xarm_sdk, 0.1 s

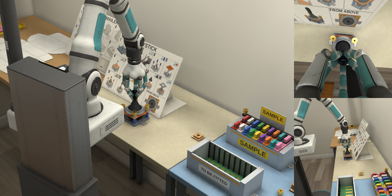R 482 90 946, 0 0 -100, -85 -52 0, 22, tips 0 -19 147, 18 -6 147, 11 15 147, -11 16 146, -19 -6 147. Base. Camera -980 -1042 2034, 69 50 -52, 59 -81 0
arm.set_servo_cartesian([481.9, 90.0, 945.9, -179.9, -0.1, -58.6])
arm.set_gripper_position(119)
arm.move_thumb(0.0, -18.8, 147.0)
arm.move_index(18.0, -5.8, 146.8)
arm.move_middle(11.0, 15.5, 147.3)
arm.move_ring(-11.5, 15.6, 146.3)
arm.move_little(-18.8, -6.2, 147.0)
base.move(0.0, 0.0, 0.0)

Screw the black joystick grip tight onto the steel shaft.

arm.set_servo_cartesian([481.2, 89.9, 946.0, -180.0, -0.2, -66.2])
arm.set_gripper_position(40)
arm.move_thumb(0.0, -9.6, 142.6)
arm.move_index(5.9, -1.1, 140.6)
arm.move_middle(2.9, 4.4, 140.8)
arm.move_ring(-5.3, 4.9, 139.7)
arm.move_little(-5.0, -2.6, 140.0)
base.move(-0.1, 0.0, 0.0)
